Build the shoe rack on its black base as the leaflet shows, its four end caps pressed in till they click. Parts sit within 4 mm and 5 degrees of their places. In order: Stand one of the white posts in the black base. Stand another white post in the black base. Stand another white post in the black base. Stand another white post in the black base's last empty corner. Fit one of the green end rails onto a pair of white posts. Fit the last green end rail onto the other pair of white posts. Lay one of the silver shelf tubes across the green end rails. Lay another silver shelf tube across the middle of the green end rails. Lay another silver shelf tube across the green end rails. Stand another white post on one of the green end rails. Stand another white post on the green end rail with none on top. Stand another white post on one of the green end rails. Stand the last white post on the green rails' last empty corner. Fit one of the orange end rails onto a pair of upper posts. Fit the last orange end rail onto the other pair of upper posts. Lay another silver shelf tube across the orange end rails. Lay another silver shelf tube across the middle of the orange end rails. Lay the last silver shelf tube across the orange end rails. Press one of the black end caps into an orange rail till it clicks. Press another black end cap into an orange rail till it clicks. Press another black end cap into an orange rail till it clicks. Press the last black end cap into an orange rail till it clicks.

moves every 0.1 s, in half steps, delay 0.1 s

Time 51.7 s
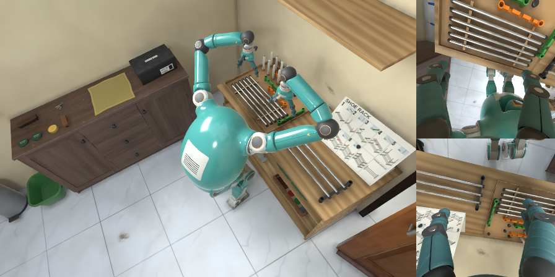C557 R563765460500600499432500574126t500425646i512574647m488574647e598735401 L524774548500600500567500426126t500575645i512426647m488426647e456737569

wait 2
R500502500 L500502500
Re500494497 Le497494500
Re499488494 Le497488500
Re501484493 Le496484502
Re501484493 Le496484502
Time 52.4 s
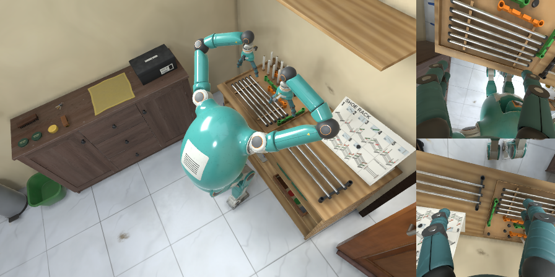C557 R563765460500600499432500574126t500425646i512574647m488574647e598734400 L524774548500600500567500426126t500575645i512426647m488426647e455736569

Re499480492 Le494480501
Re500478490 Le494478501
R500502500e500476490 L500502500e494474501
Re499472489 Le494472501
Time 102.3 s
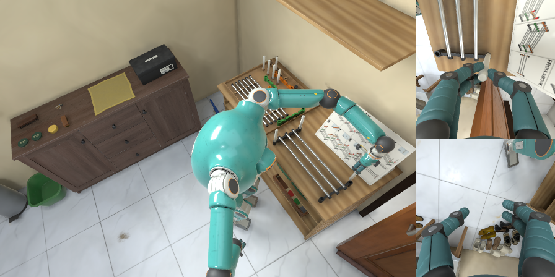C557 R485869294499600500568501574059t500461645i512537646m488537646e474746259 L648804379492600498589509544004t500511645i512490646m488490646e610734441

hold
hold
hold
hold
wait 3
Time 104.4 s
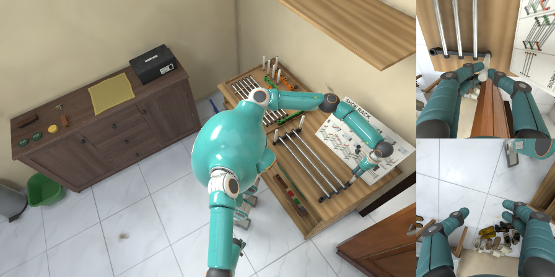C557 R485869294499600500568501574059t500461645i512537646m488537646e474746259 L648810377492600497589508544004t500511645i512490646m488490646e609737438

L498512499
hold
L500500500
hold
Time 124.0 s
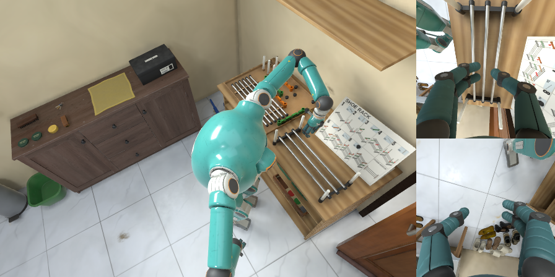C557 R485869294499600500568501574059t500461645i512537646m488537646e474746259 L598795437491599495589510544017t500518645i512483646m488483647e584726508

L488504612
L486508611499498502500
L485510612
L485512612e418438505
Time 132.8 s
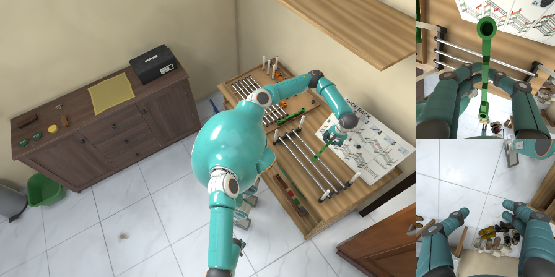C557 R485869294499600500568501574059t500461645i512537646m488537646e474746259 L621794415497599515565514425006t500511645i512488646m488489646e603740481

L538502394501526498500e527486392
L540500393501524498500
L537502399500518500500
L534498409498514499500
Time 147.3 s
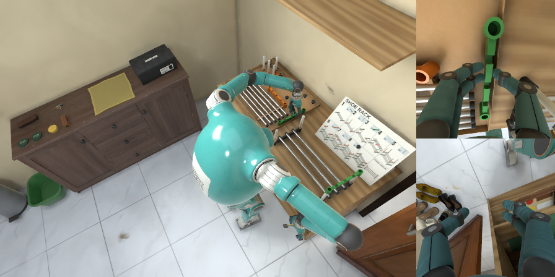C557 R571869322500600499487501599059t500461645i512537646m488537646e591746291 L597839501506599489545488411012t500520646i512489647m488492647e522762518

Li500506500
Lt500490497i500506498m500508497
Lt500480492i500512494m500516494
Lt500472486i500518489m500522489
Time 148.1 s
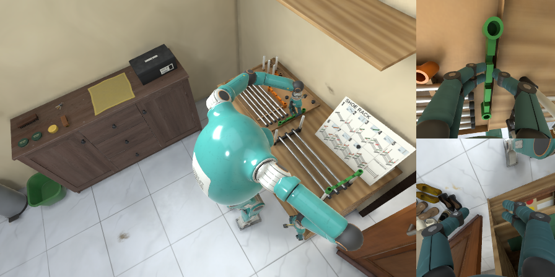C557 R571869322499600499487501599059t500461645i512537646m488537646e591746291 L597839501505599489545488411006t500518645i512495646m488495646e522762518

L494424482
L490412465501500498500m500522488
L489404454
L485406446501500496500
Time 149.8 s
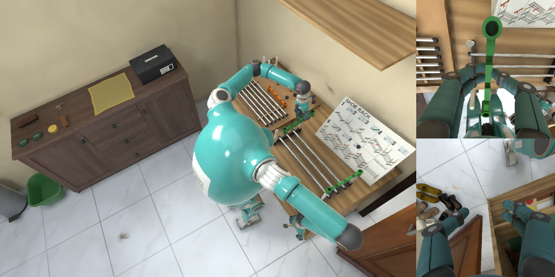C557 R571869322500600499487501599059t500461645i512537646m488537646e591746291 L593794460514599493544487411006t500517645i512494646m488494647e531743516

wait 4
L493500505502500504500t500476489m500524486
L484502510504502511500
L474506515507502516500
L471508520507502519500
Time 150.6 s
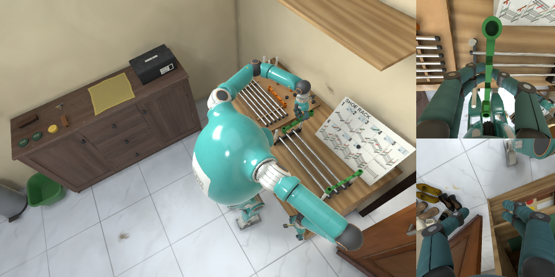C557 R571869322500600499487501599059t500461645i512537646m488537646e591746291 L591795462510599494544490411006t500517645i512494646m488495647e531743516

L473508517506502518500
L479508513504502517500
L487512510504500511500
L492516506
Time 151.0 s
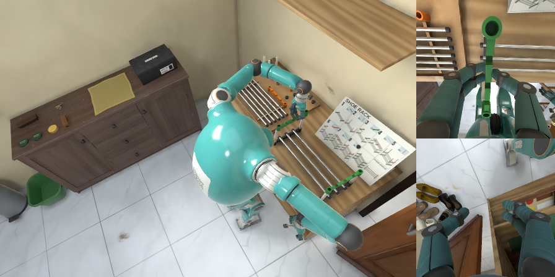C557 R571869322500600499487501599059t500461645i512537646m488537646e591746291 L585797465497600498543500410006t500517645i512494646m488495647e532742516

hold
L497504500
hold
hold
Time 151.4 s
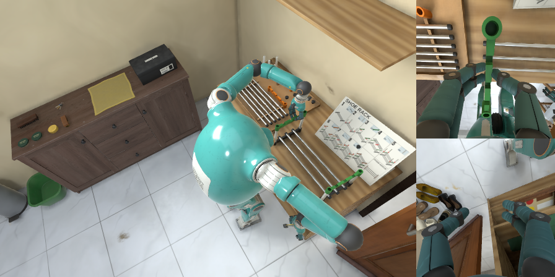C557 R571869322500600499487501599059t500461645i512537646m488537646e591746291 L584799466495600499543501410006t500517645i512494646m488495647e531743516

hold
L500504500
L500510500
L500512500
L501512498498500499500i500517491m500525485
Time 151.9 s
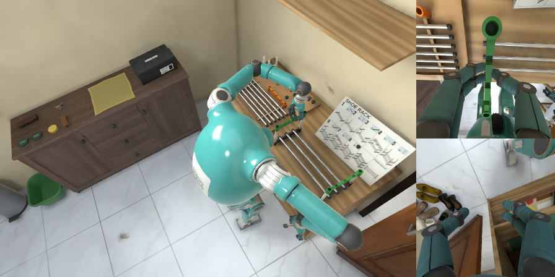C557 R571869322500600499487501599059t500461645i512537646m488537646e591746291 L584800466495600499543502410006t500517645i512494646m488495647e531744516

L501510498
L500510500
L500510500
L500512500
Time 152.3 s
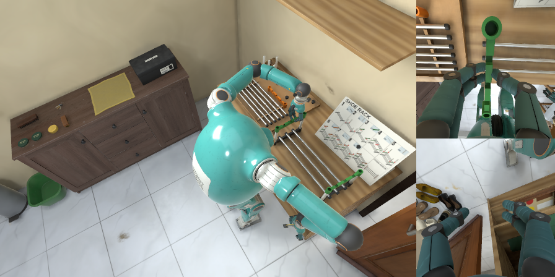C557 R571869322500600499487501599059t500461645i512537646m488537646e591746291 L584802466496600499543501410006t500517645i512494646m488495647e531745516

L500510500
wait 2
L500502500t500479491i500515493m500522488
Lt500491497i500506497m500510495
Lt500501500i500499500m500499500
Lt500502500i500498500m500498500
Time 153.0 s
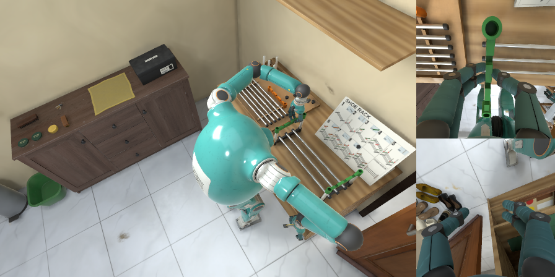C557 R571869322500600499487501599059t500461645i512537646m488537646e591746291 L584804466496600499543501410007t500518645i512494646m488494647e531746516

Lt500503500i500497500m500497500
Lt500504500i500496500m500497500
Lt500505500i500490500m500489500
Lt500502500
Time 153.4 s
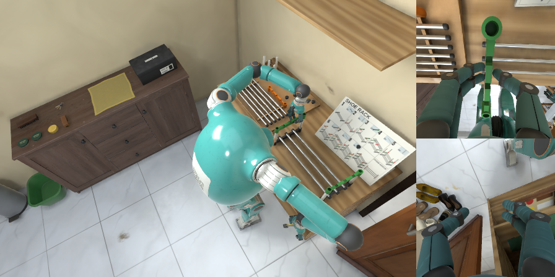C557 R571869322499600499487501599059t500461645i512537646m488537646e591746291 L584804466495600499543501410014t500522645i512490646m488491647e531746516

L500498500t500499500
L500480500t500496500
L500456500t500498500i500500501m500500499
L495430506500498500500i500501500m500502499
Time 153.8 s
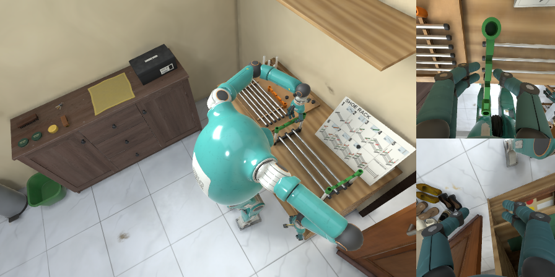C557 R571869322500600499487501599059t500461645i512537646m488537646e591746291 L584801466496600499543501410022t500521645i512482646m488482647e531746516

L489414514500494500500t500493498i500506498m500507498
L474412528500484497500t500499500i500501499m500499500
L462422539500474497500t500493498i500506498m500505499
L453444550500466497500t500501501i500498501m500497501
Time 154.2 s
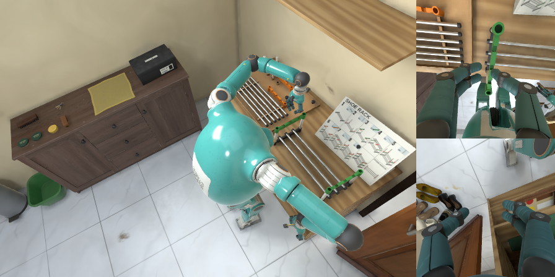C557 R571869322500600499487501599059t500461645i512537646m488537646e590746291 L580784470497600498551500414016t500518644i512485645m488485646e528737520

L448466553500462497500t500498500i500501500m500502500
L447492555500462497500t500502501i500496501m500497501
L447514555500462497500t500501501
L448534553500462497500
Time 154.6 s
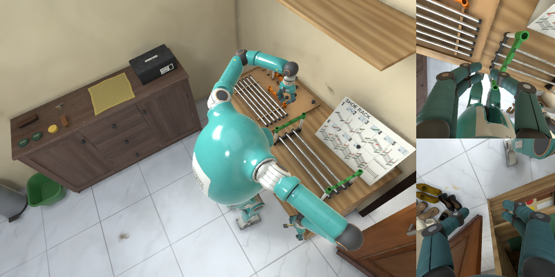C557 R571869322500600499487501599059t500461645i512537646m488537646e591746291 L570778481500600498572498431015t500517645i512485646m488485646e514732528

L452544551500460497500
L455550548500460497500
L456552547499462494500
L454554545499462494500
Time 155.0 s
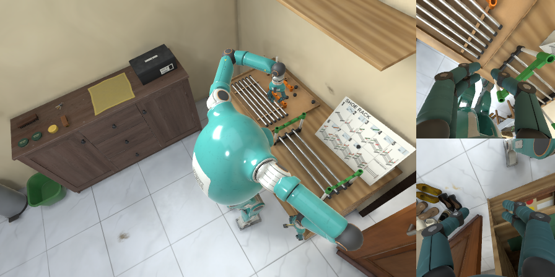C557 R571869322500600499487501599059t500461645i512537646m488537646e591746291 L559788492504600498589496455018t500518645i512483646m488483646e497733534

L454552545500462497500
L456552547500462497500
L456554547501462496500
L456554544501462496500
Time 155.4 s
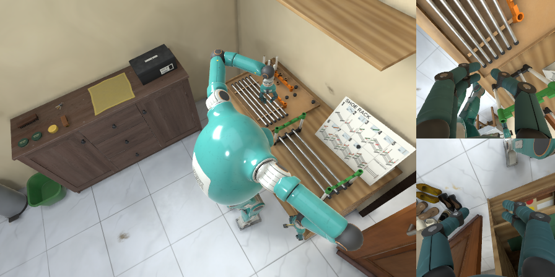C557 R571869322500600499487501599059t500461645i512537646m488537646e590746291 L550799502507600499598493482018t500518645i512483646m488483646e481734535

L457556542498462496500
L459556544498462496500
L459558544501460496500e458486494
L459558544501460496500
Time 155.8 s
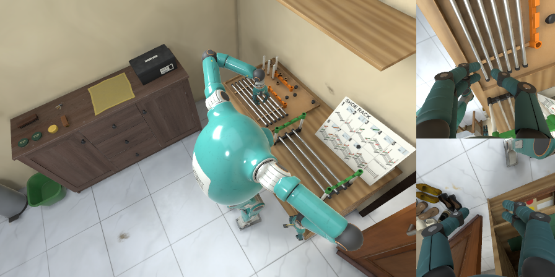C557 R571869322500600499487501599059t500461645i512537646m488537646e591746291 L541811511510599501599490510018t500518645i512483646m488483646e468732535

L458558541500462497500
L460558539500466497500
L462556539501470496500
L469548534500476497500
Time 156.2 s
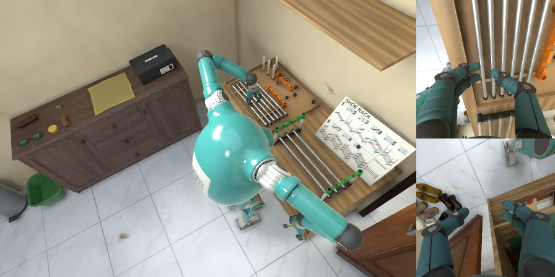C557 R571869322500600499487501599059t500461645i512537646m488537646e591746291 L532824520512599504592488536018t500518645i512483646m488483646e461731533

L475538526500484497500
L486522514
hold
L500500500502500501500
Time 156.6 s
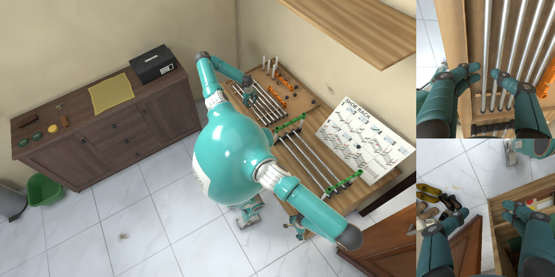C557 R571869322500600499487501599059t500461645i512537646m488537646e591746291 L527831525513599505588486545018t500518645i512483646m488483646e459731533

hold
hold
hold
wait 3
L494508513
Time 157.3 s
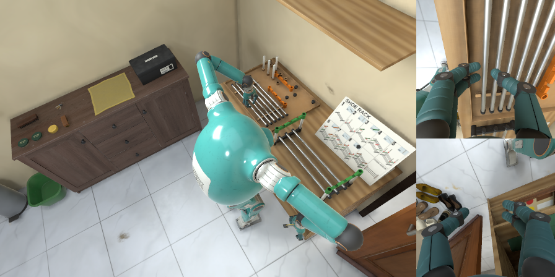C557 R571869322500600499487501599059t500461645i512537646m488537646e591746291 L528831525512599506588486545018t500518645i512483646m488483646e459732533

L488514527
L481520539
L481522542
L485524534
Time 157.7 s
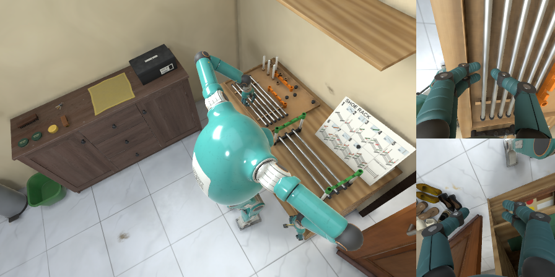C557 R571869322500600499487501599059t500461645i512537646m488537646e591746291 L525834531512599506588486545018t500518645i512483646m488483646e458731533

L491524524500498500500
L497524513
L501520506
L502512501
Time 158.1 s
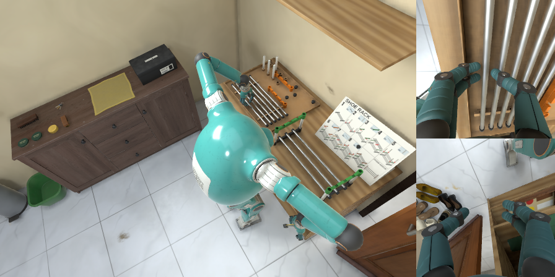C557 R571869322500600499487501599059t500461645i512537646m488537646e591746291 L523839535512599506588486546018t500518645i512483646m488483646e458733533

hold
hold
L500500500
L500504500
L502510501500502500500
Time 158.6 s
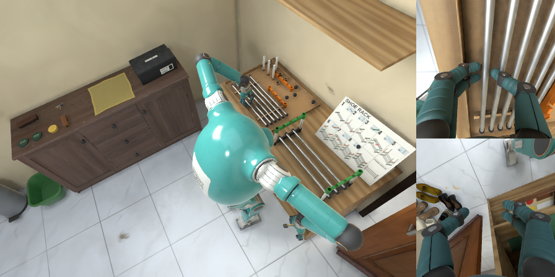C557 R571869322500600499487501599059t500461645i512537646m488537646e591746291 L523840535512599506588486546018t500518645i512483646m488483646e458735533

L503512500
hold
L500500500i500500501
Lt500501500
hold
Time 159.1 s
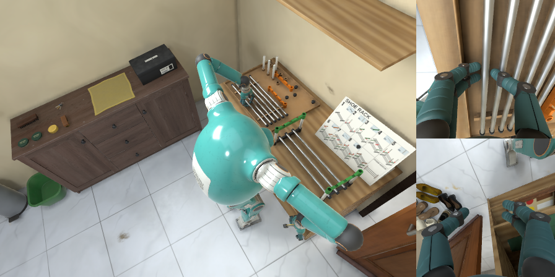C557 R571869322499600499487501599059t500461645i512537646m488537646e591746291 L523841535512599506588487545017t500518645i512483646m488484646e458736533

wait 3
Lt500496500i500506500m500505500
hold
Lt500495500
Lt500495500i500501499m500501500
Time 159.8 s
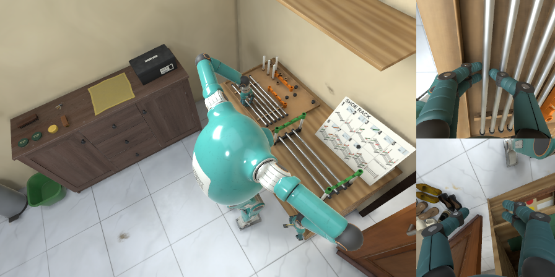C557 R571869322500600499487501599059t500461645i512537646m488537646e591746291 L523841535512599506588487545011t500515645i512486647m488486647e458736533

Lt500497499i500505498m500503499
Lt500487494i500513495m500511496
L500500500t500479488i500520491m500519491
Lt500476486i500522489m500521490
Li500522490
hold
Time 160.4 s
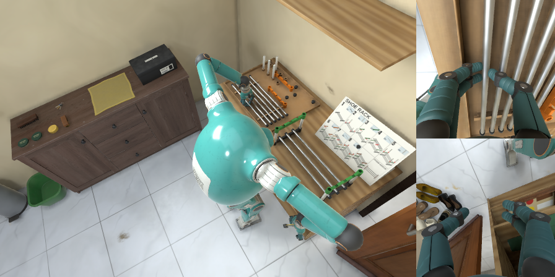C557 R571869322500600499487501599059t500461645i512537646m488537646e591746291 L523841535512599506588486545007t500512644i512488647m488488646e458736533

Lt500477488
hold
hold
L501476498
L503450497
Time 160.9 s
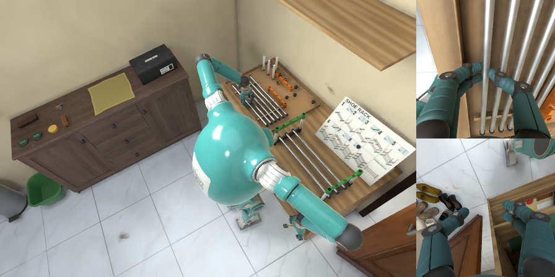C557 R571869322500600499487501599059t500461645i512537646m488537646e591746291 L523841535512599506588487545007t500512644i512488647m488488646e458736533

L512424489499500502500
L524408478
L534402468
L539404459499500502500
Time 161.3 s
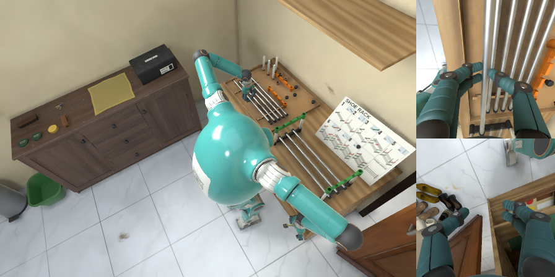C557 R571869322500600499487501599059t500461645i512537646m488537646e591746291 L527824532512599505588487545007t500512645i512488647m488488646e457727532

L546408455497500503500
L549414450497500503500
L554420444
L555424439497500503500
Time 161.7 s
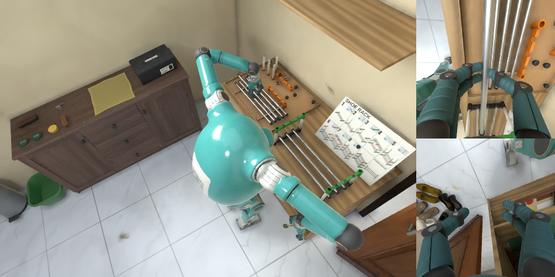C557 R571869322500600499487501599059t500461645i512537646m488537646e591746291 L537804522510599504588489546007t500512645i512488647m488488646e460724532

L559432435e569520513
L563442427497500503500
L565456422
L567470416499502502500
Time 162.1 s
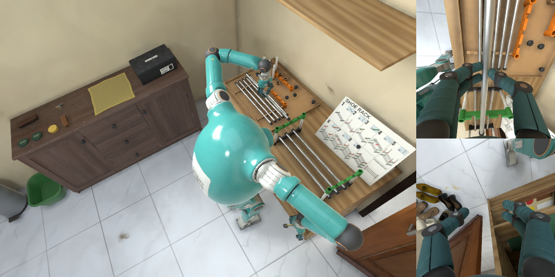C557 R571869322500600499487501599059t500461645i512537646m488537646e591746291 L550791507508600503589491546007t500512645i512488647m488488646e474728535

L568486411499502502500
L568498411499500504500
L567508410
L564512410499500502500
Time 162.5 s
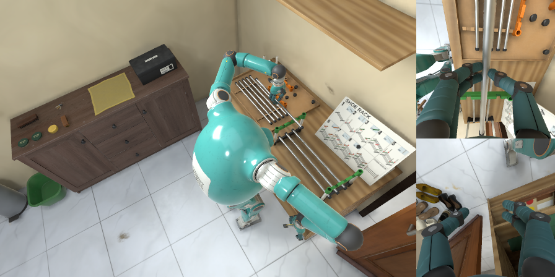C557 R571869322499600499487501599059t500461645i512537646m488537646e591746291 L564788489505600503589494545007t500512645i512488647m488488646e499736533

L564516410499500502500
L564516410497500503500
L565514409e594512440
L565512409497500500500
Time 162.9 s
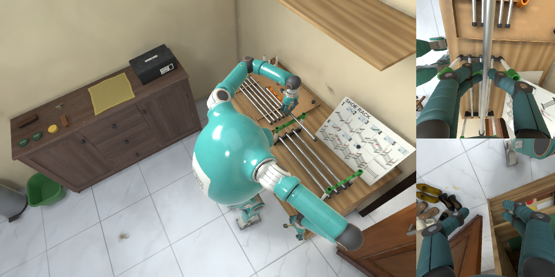C557 R571869322500600499487501599059t500461645i512537646m488537646e591746291 L578792469503600502589496545007t500512645i512488647m488488646e522742523

L567506410497500500500
L567504410499502502500
L567500410499502502500
L567498410499500502500
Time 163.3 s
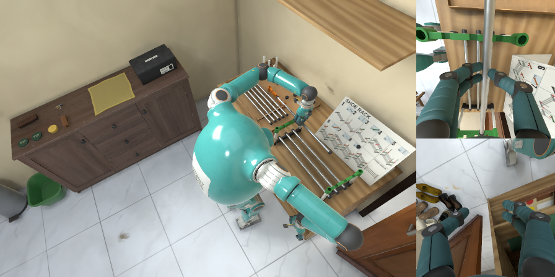C557 R571869322500600499487501599059t500461645i512537646m488537646e591746291 L592793450502600501590498544007t500512645i512488647m488488646e540743508

L566496412499500502500
L566496412499500502500
L562498416497500500500
L555500424
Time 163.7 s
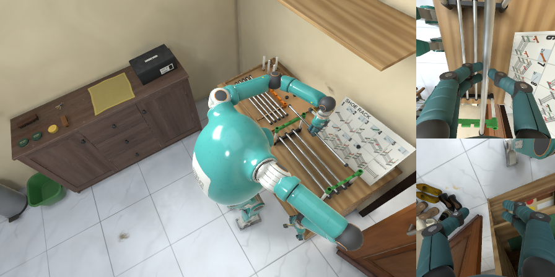C557 R571869322500600499487501599059t500461645i512537646m488537646e591746291 L607792431499600500590501544007t500512645i512488647m488488646e554742487

L540502445
L527502465
L513500485500500500500
L504498495
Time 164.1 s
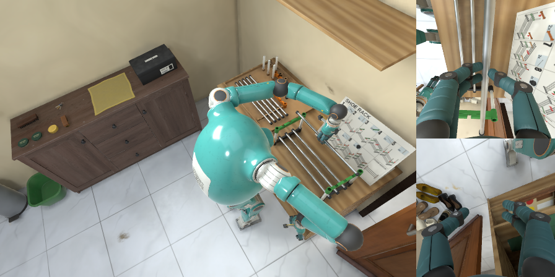C557 R571869322500600499487501599059t500461645i512537646m488537646e591746291 L614793420500600499590501544007t500512645i512488647m488488646e559740471

hold
L500500500
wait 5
L500502500
L501506498502500501500
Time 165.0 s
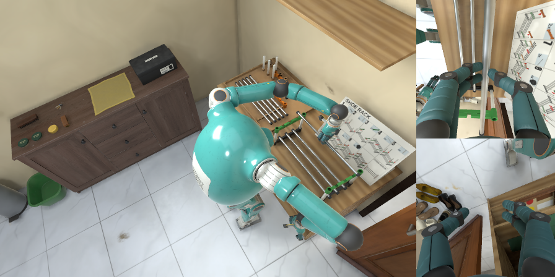C557 R571869322500600499487501599059t500461645i512537646m488537646e591746291 L615793420499600499590501544007t500512645i512488647m488488646e559739470

L501510496
L501510496503500500500
L501510498503498500500
L501508498504498501500
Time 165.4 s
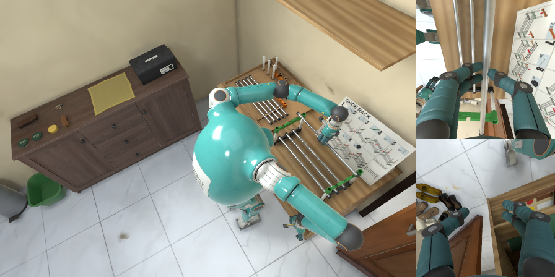C557 R571869322500600499487501599059t500461645i512537646m488537646e591746291 L615795419499600501590501544007t500512645i512488647m488488646e560740469

L501508496
L501510496
L500510497502500501500
L500510500
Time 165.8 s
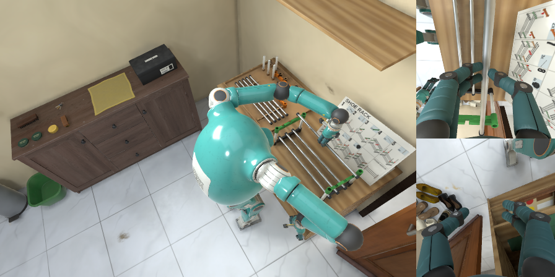C557 R571869322500600499487501599059t500461645i512537646m488537646e591746291 L615797419498600503589500545007t500512645i512488647m488488646e560741467

L500510500
L500510500
L500510500
L499508502
